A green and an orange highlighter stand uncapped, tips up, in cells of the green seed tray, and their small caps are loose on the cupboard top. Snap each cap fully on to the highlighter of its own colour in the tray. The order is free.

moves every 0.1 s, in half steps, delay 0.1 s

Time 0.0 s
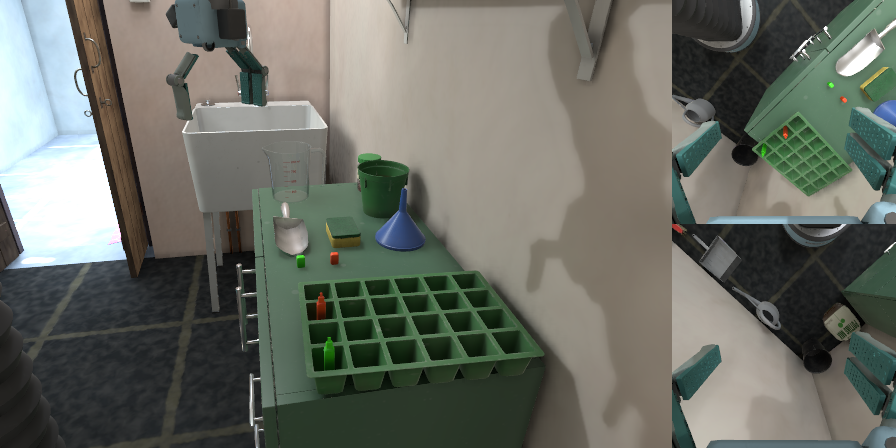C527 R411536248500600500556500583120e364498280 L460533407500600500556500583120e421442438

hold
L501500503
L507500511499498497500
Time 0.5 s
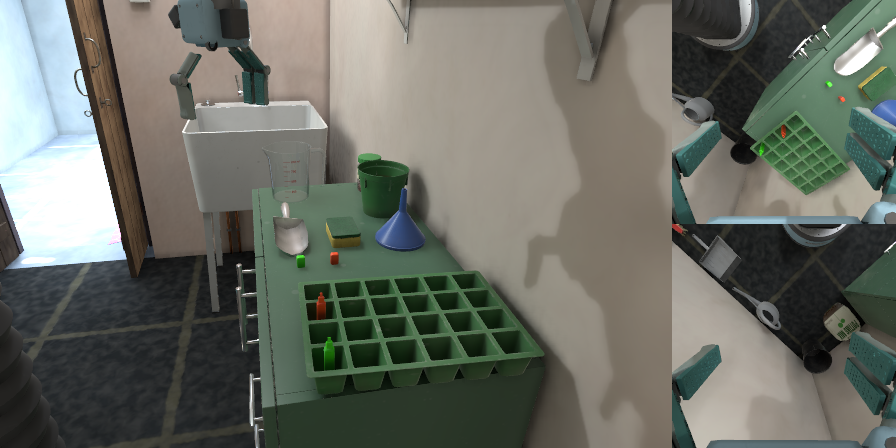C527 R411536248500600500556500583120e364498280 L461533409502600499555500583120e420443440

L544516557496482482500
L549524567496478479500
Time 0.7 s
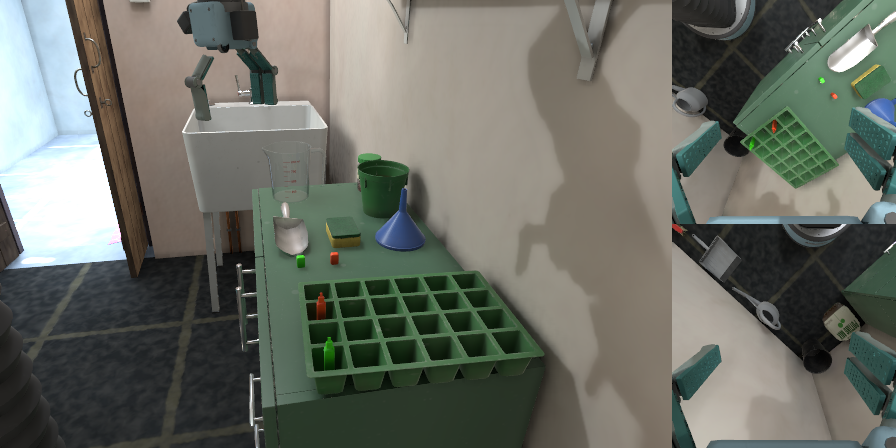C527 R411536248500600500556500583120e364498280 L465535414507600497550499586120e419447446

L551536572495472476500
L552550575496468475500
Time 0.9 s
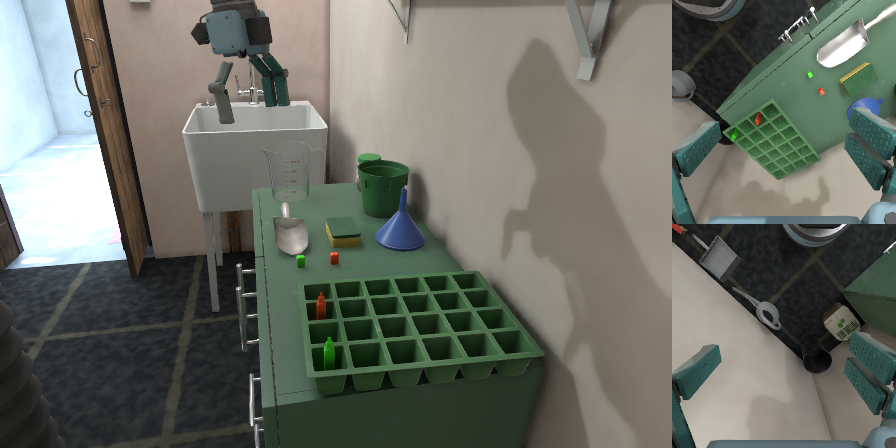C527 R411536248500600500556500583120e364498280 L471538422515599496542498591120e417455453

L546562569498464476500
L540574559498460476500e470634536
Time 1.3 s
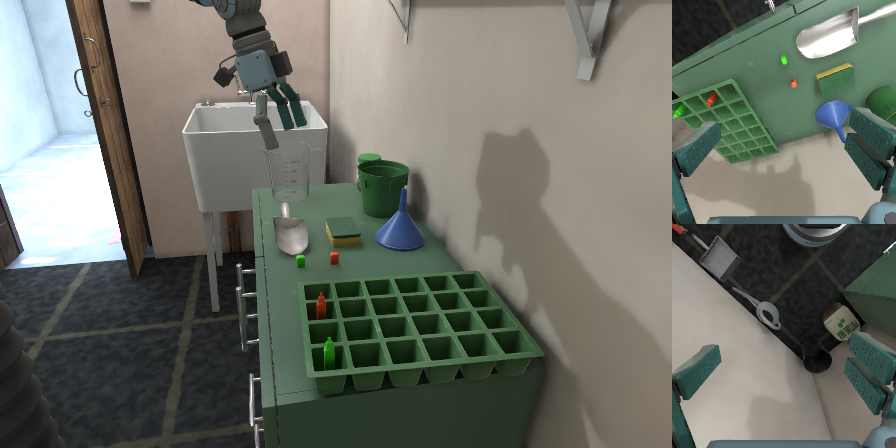C527 R411536248500600500556500583120e364498280 L480553436532595497516497599120e411481465

L516580509498466483500
L509574496498468487500
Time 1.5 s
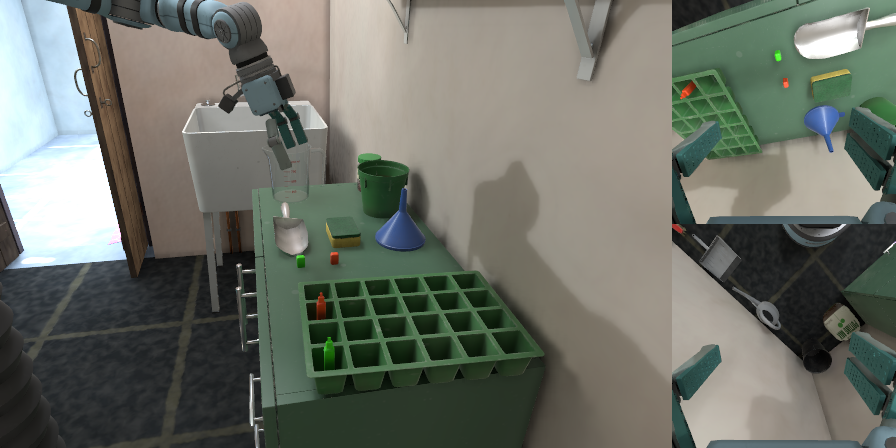C527 R411536248500600500556500583120e364498280 L482562438537593501502498600120e408496464

L502560488499474490500
L502544485499482493500
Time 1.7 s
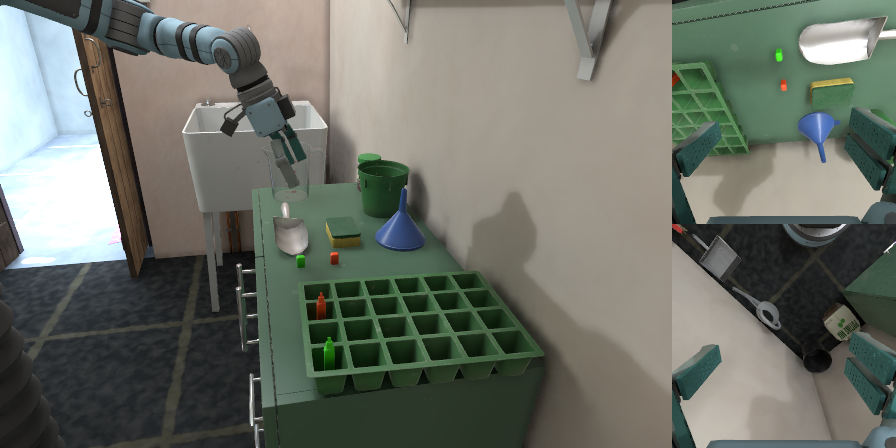C527 R411536248500600500556500583120e364498280 L483570437539592504491500600120e407507461

L500526488500490496500
L498512495
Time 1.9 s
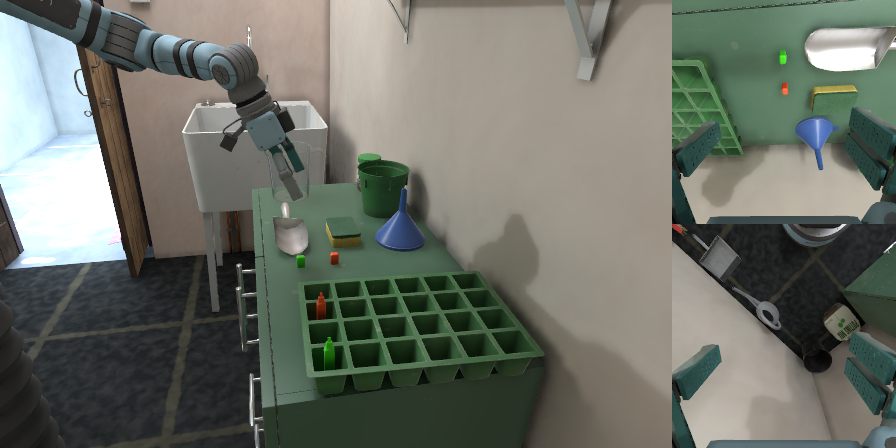C527 R411536248500600500556500583120e364498280 L483574436541591506486500599120e406514458

L498504499501498498500
hold
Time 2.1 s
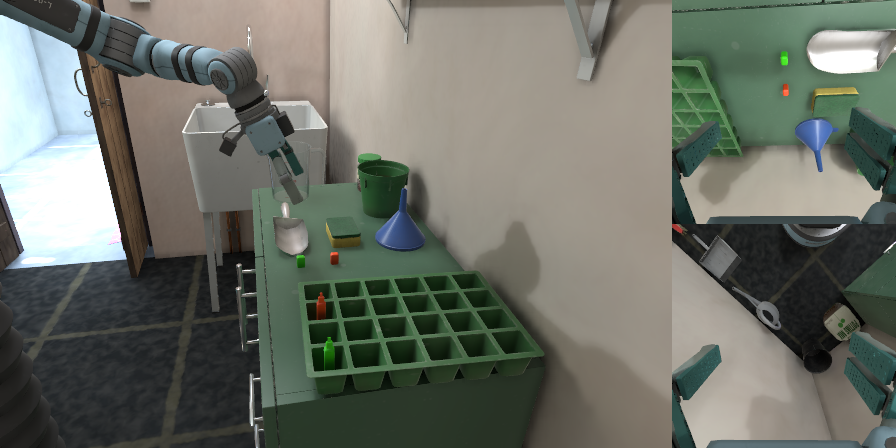C527 R411536248500600500556500583120e364498280 L483575435541591506485500599120e405516457

hold
hold
R498506499 L500504500
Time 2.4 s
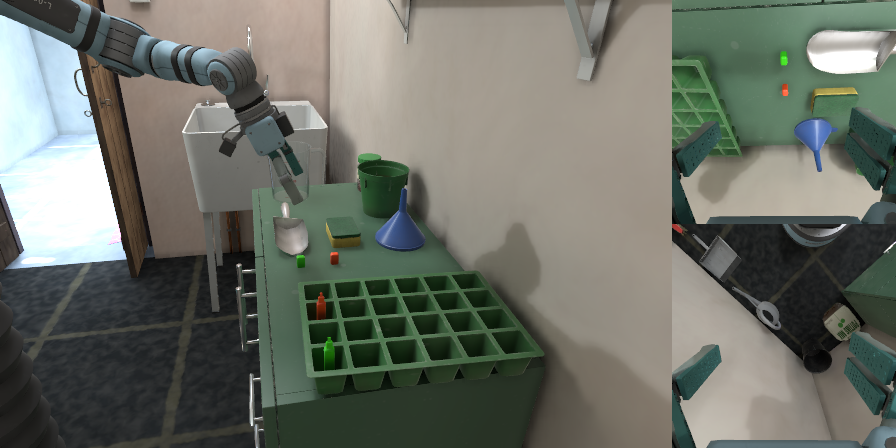C527 R411536248500600500556500583120e364498280 L483575435542591507484500599120e405516457

R498520499e500520500 L500518500e500518500
R500536500e500536500 L500536500e500536500
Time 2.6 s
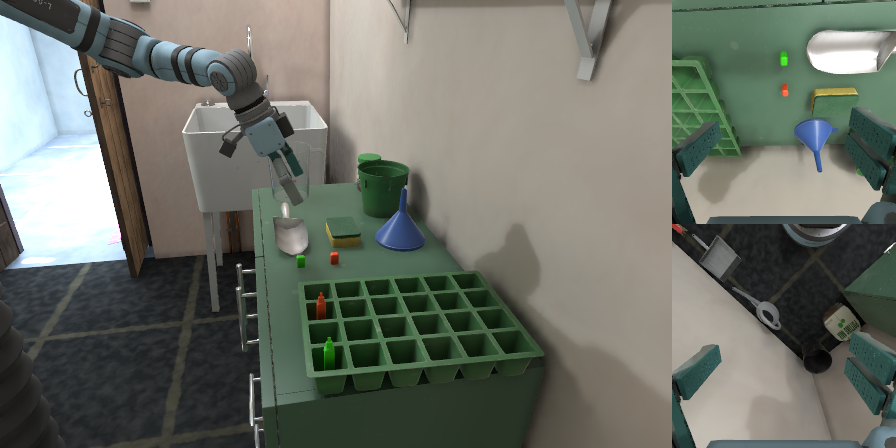C527 R411537248500600500556500583120e364498280 L483575435542591507485500599120e405516457

R500548500e500548500 L500548500e500548500
R500550500e500548500 L500550500e499550497
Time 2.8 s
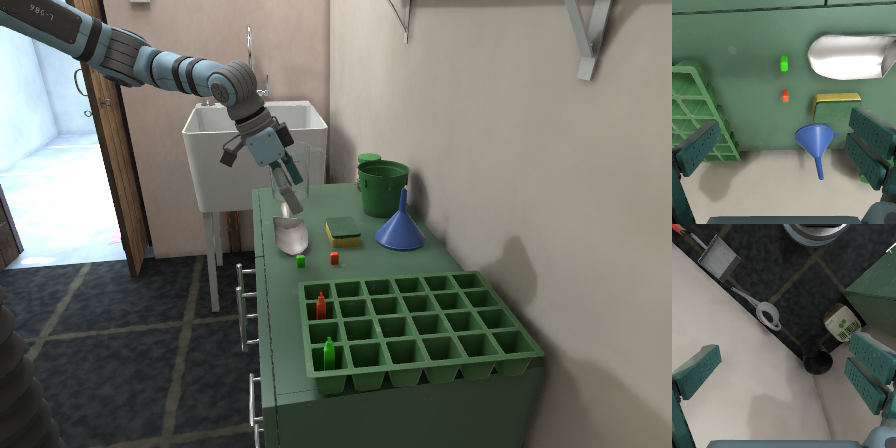C527 R411543248500600500556500583120e364502280 L483581435542591507485500599120e405520456

R500546500e500544500 L500546500e498544499
R500538500e500540500 L500538500e500540500
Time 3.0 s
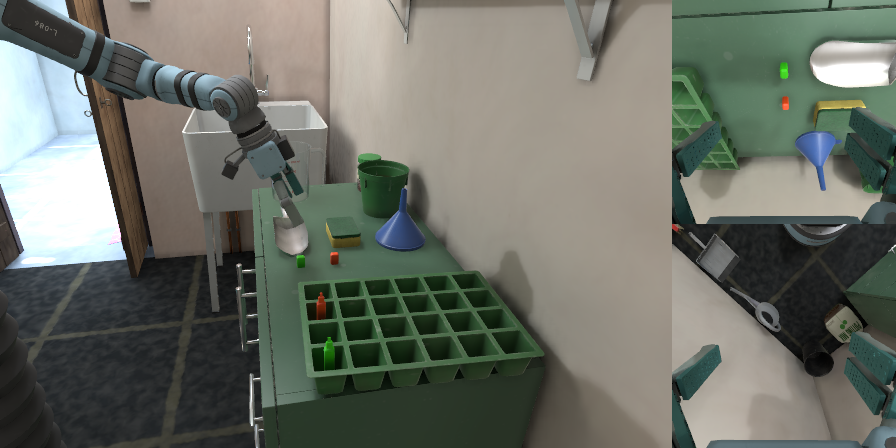C527 R411548248500600500556500583120e364508280 L483587435542591507485500599120e405526456

R498536499e500540500 L500536500e501538503
R498526499e501534498 L500526500e503530506
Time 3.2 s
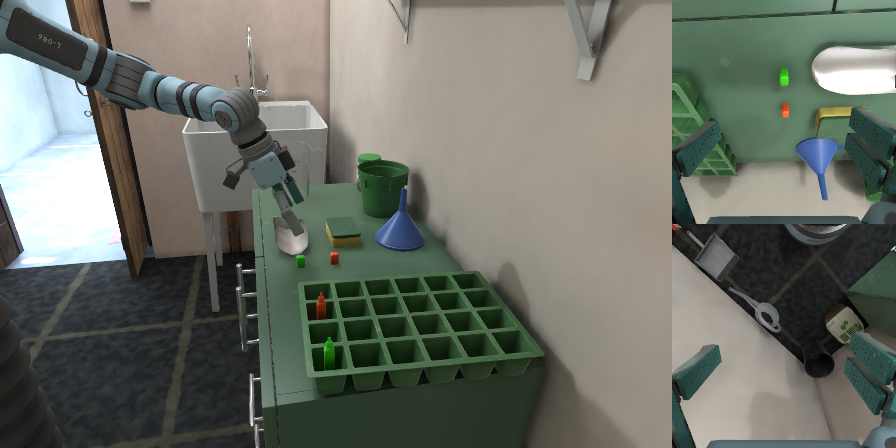C527 R411553248500600500556500583120e364512280 L483591435542591507485500599120e405530456

hold
hold
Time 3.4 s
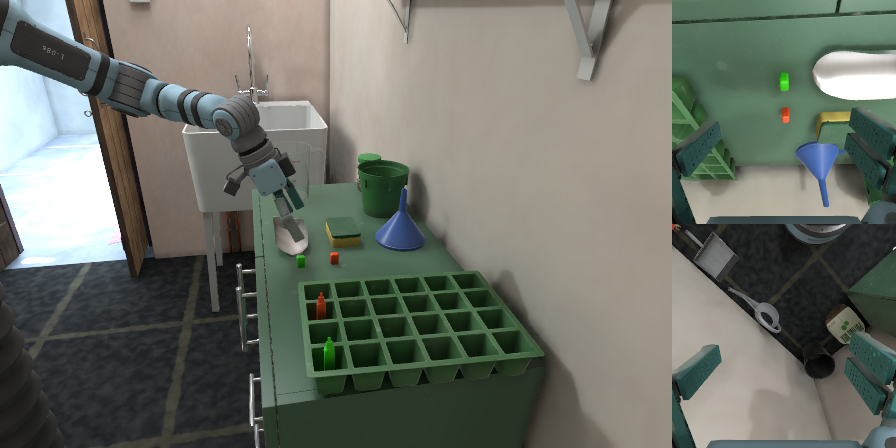C527 R411555248500600500556500583120e364516280 L483594435542591507484500599120e405534457

R500498500
hold
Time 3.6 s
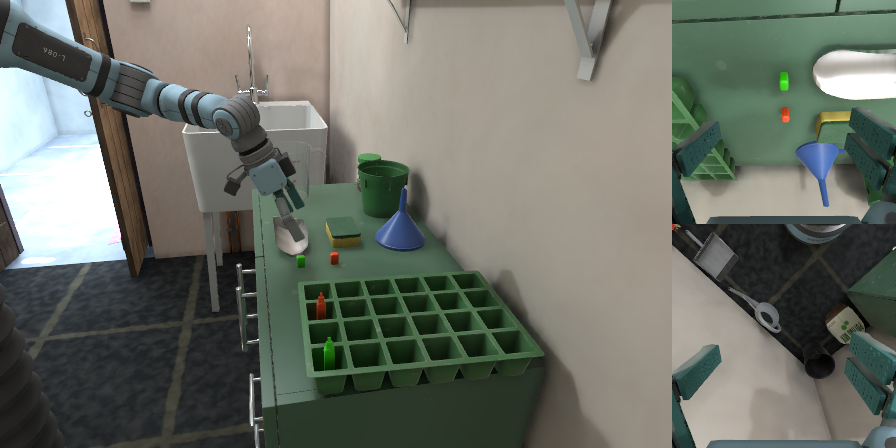C527 R411555248500600500556500583120e364516280 L483593435542591507484500599120e405534457

hold
L498510499500500500460
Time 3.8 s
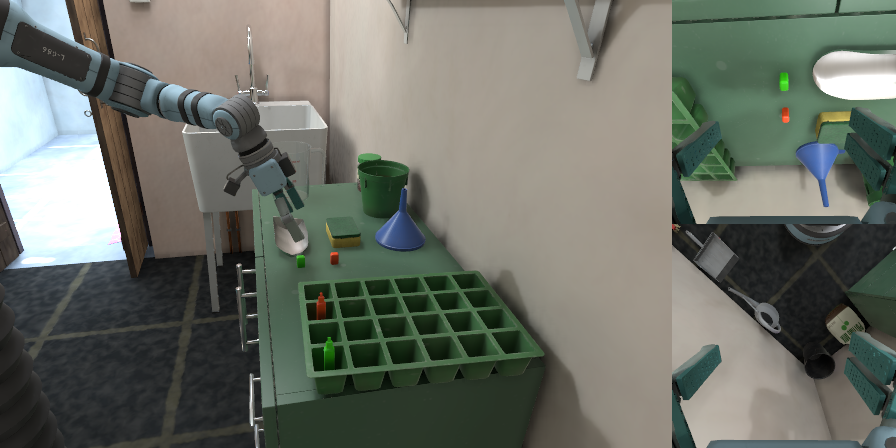C527 R411555248500600500556500583120e364516280 L483593435542591507484500599120e405534457

L500522500500498500460
L500536500500496500460
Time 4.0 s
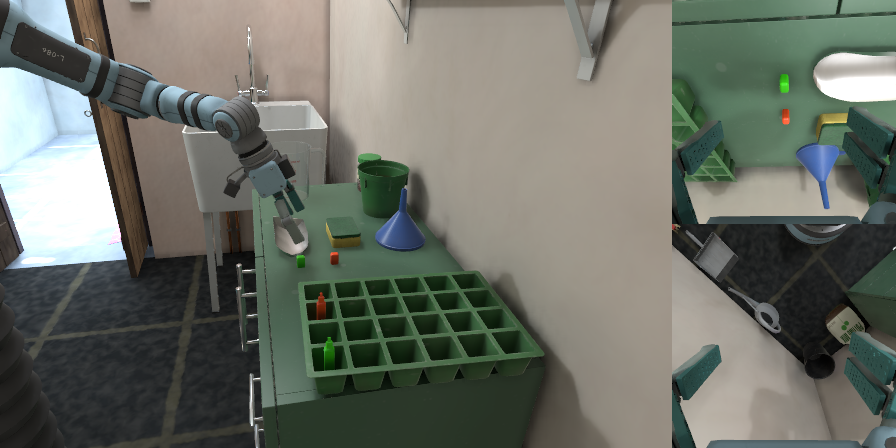C527 R411555248500600500556500583120e364516280 L483595435542591507484500599111e405535457

L500548500500496500460
L500556500500498500460
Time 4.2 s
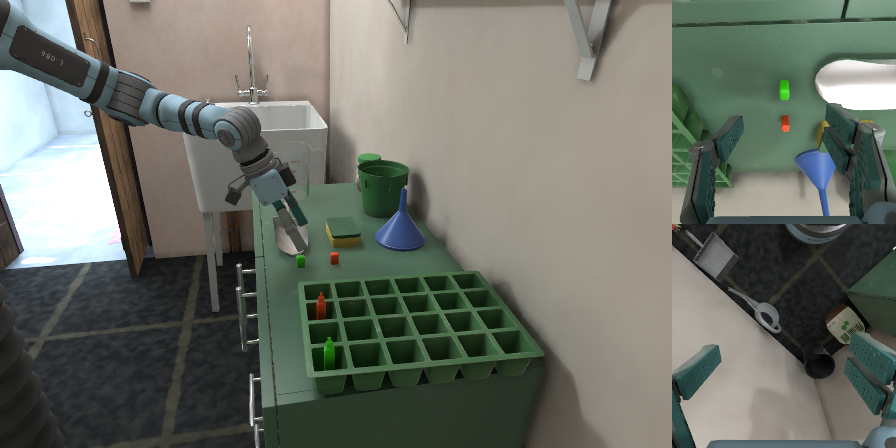C527 R411555248500600500556500583120e364516280 L483599435541591507483500599073e405538454

L498556499501498498471
L498542499
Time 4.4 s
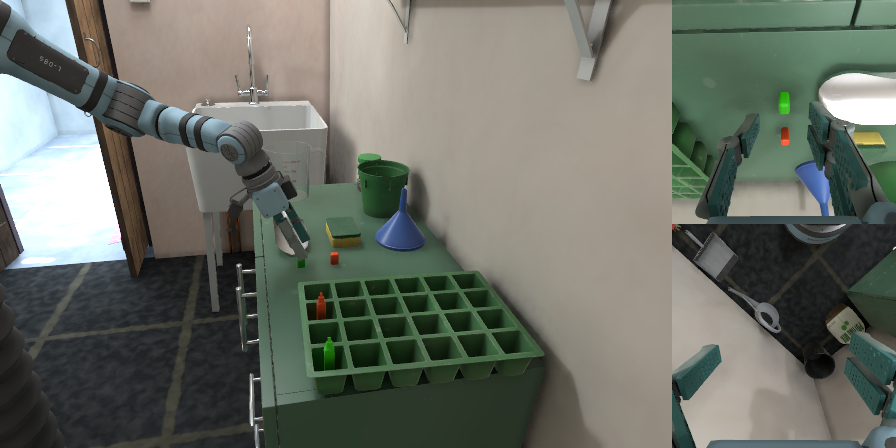C527 R411555248500600500556500583120e364516280 L483606435541591507482500598043e404542451

L497528501
L497514501
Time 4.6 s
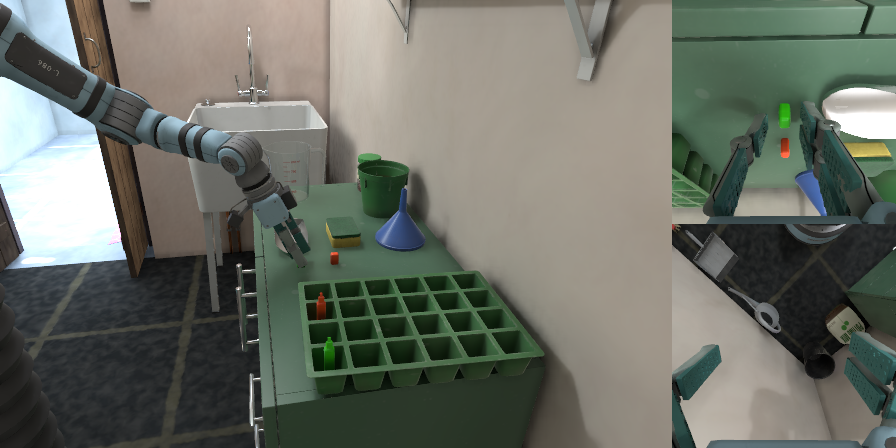C527 R411555248500600500556500583120e364516280 L483610435541591508482500598034e403545448

L498504499
hold
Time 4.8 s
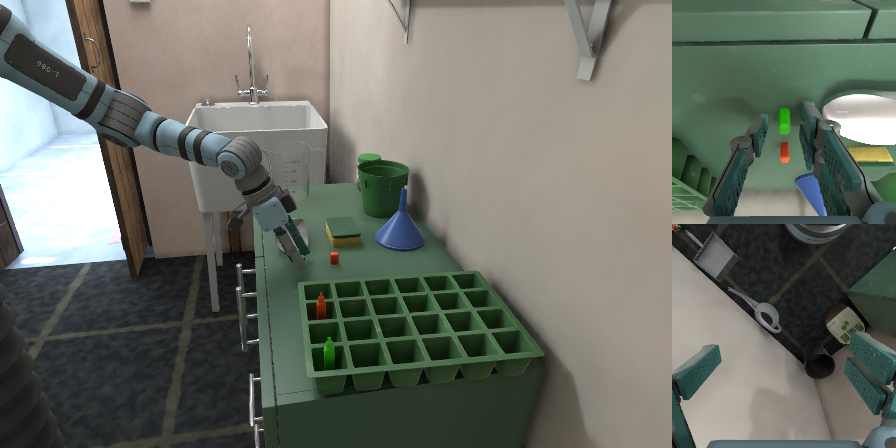C527 R411555248500600500556500583120e364516280 L483611435541591508482500598034e403546448

hold
L500500500500500500466
hold
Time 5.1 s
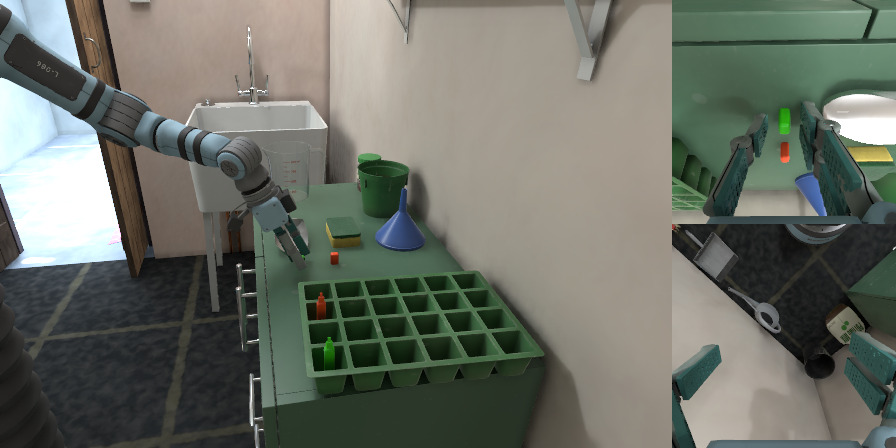C527 R411555248500600500556500583120e364516280 L483611435542591508482500598034e403546448

hold
hold
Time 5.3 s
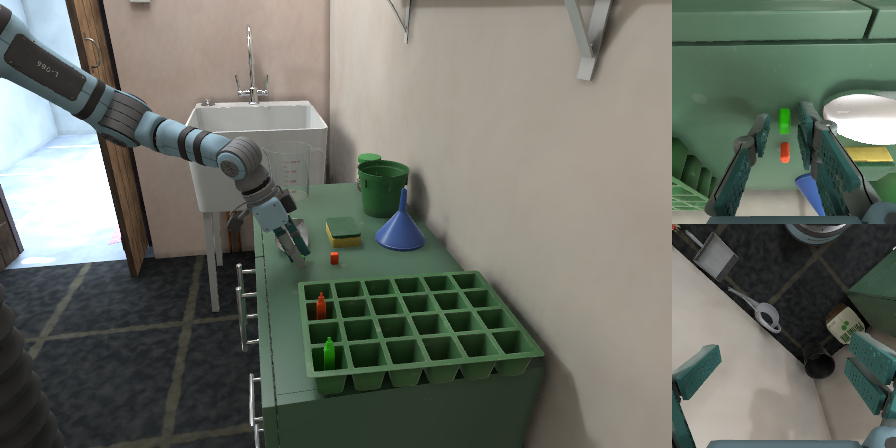C527 R411555248500600500556500583120e364516280 L483611435541591508482500598023e403546448

hold
hold
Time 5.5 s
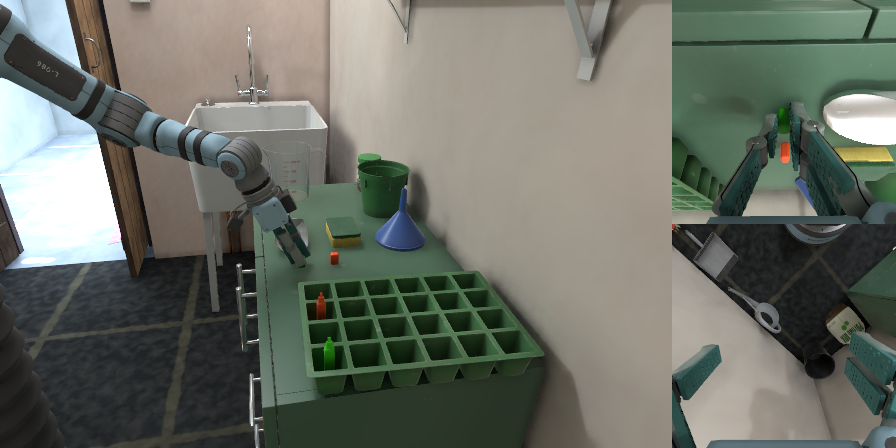C527 R411555248500600500556500583120e364516280 L483611435541591508482500598012e403546448

L500496500
L500478500
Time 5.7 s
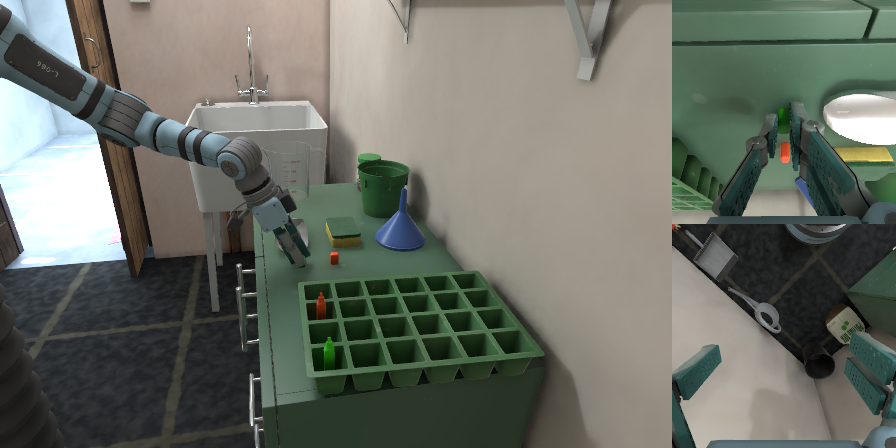C527 R411555248500600500556500583120e364516280 L483611435541591508482500598012e403546448

L500458500
L499432502
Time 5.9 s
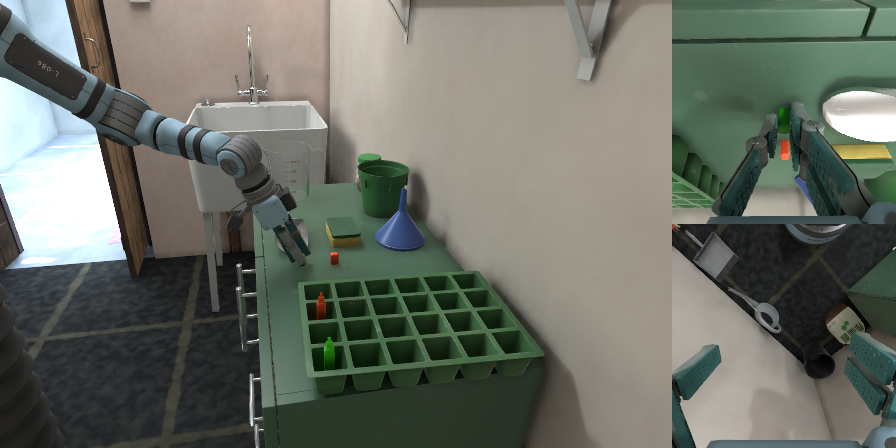C527 R411555248500600500556500583120e364516280 L483609435542590508482500598012e403545449

L499410497
L503404483499502502500
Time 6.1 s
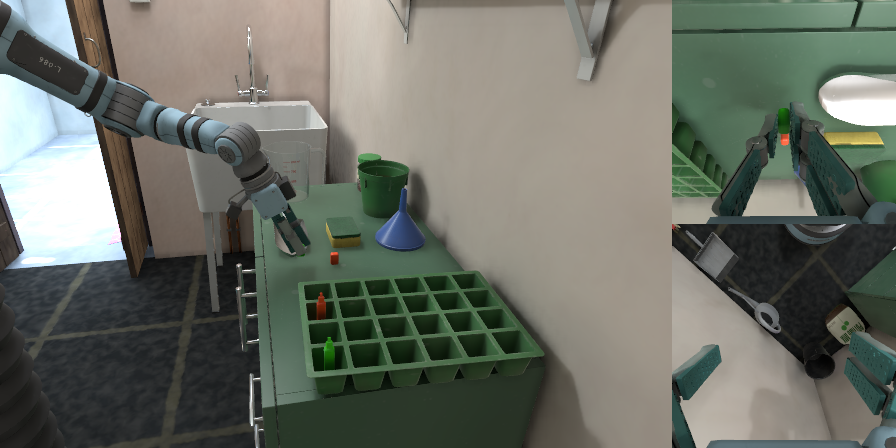C527 R411555248500600500556500583120e364516280 L483602435542590508482500598012e404541453

L507410463
L513436436499502502500
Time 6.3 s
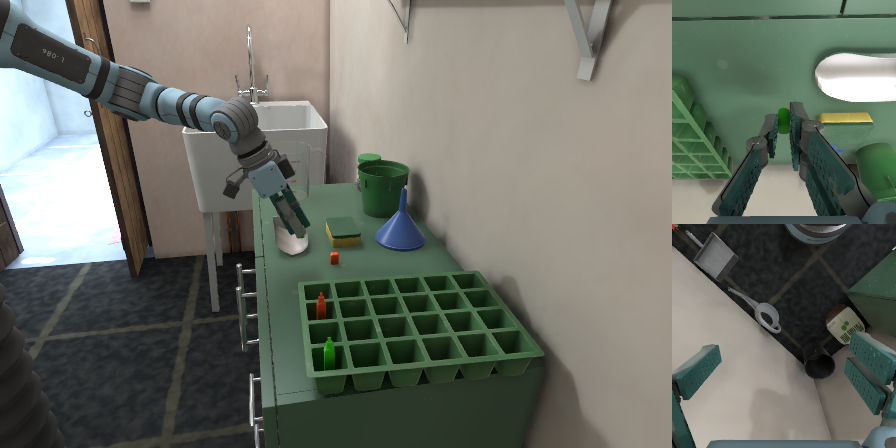C527 R411555248500600500556500583120e364516280 L483591434542590508482500598012e406535456

L520464412
L523484398500502500500
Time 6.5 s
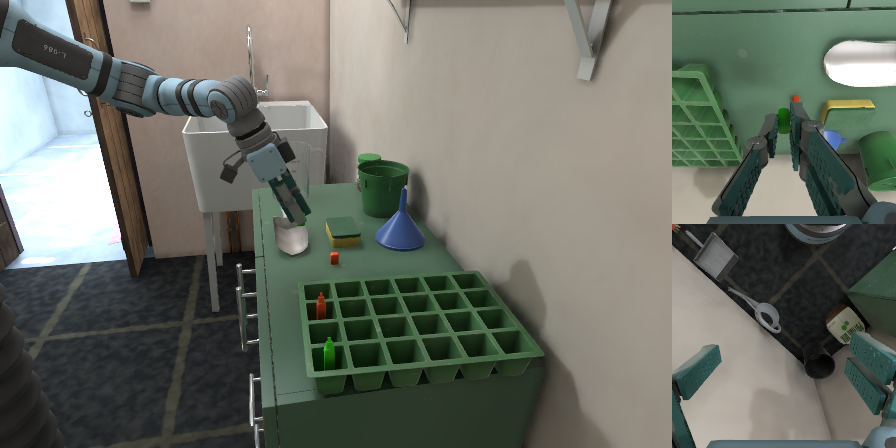C527 R411555248500600500556500583120e364516280 L484583427542591507483500599012e409535453

L522496395
L522498393499502497500
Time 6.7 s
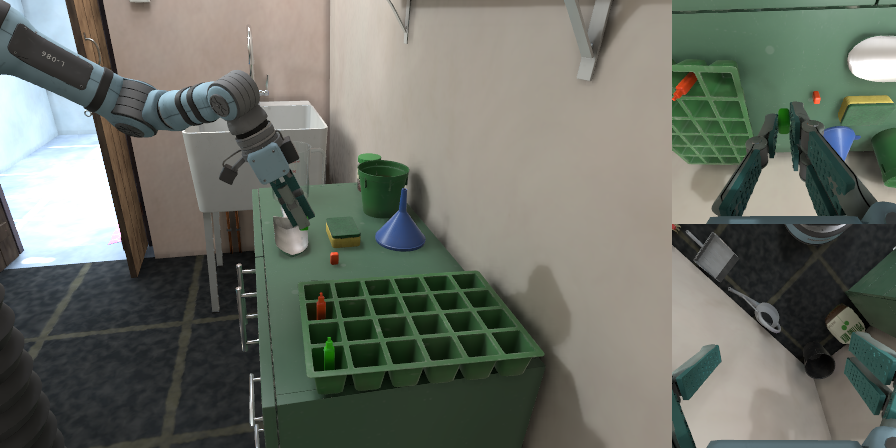C527 R411555248500600500556500583120e364517280 L487581417541591507483500599012e412542442

L520498396499502497500
L520498396
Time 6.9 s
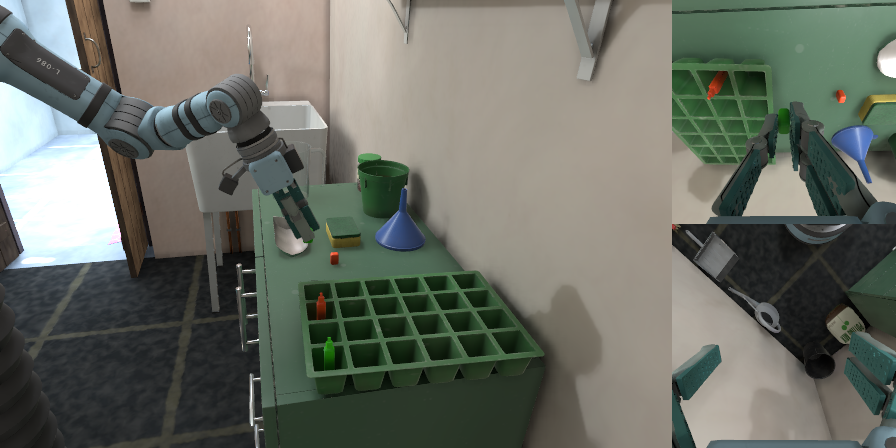C527 R411555248500600500556500583120e364517280 L489581405541591507484500599012e415547428

L520500396501502498500
L519500393501504498500
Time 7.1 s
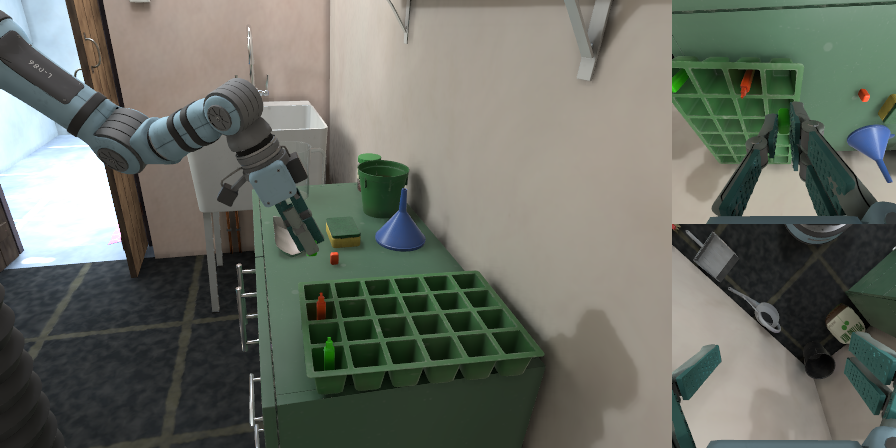C527 R411555248500600500556500583120e364517280 L492581394541591507484500599012e417548416

L519498393
L519498398
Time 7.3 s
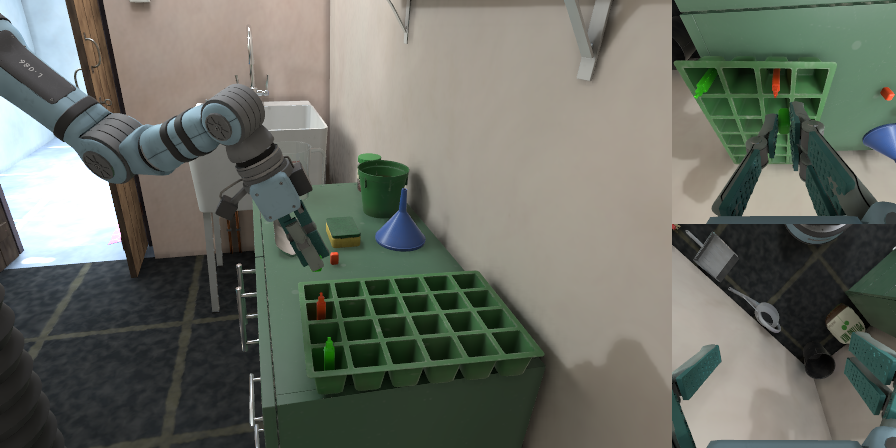C527 R411555248500600500556500583120e364517280 L494582383541591507485499599012e419547404

L517498409498502499500
L514500423
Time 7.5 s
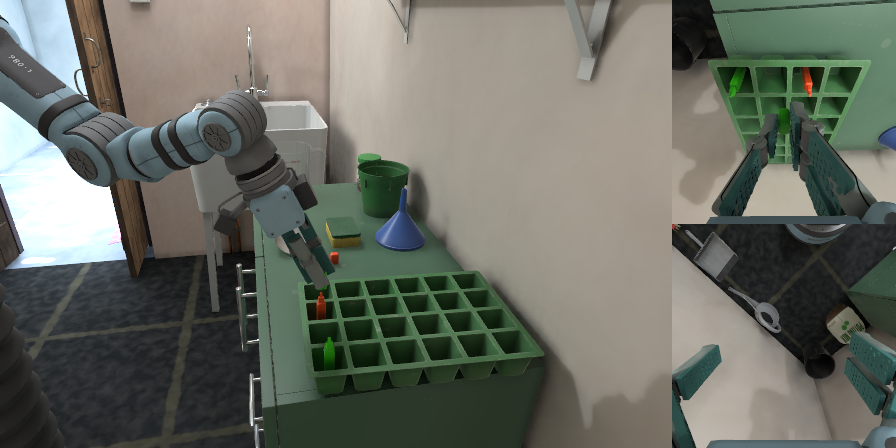C527 R411555248500600500556500583120e364517280 L496582372541591507485499599012e420544394

L510504441498502496500
L506510462
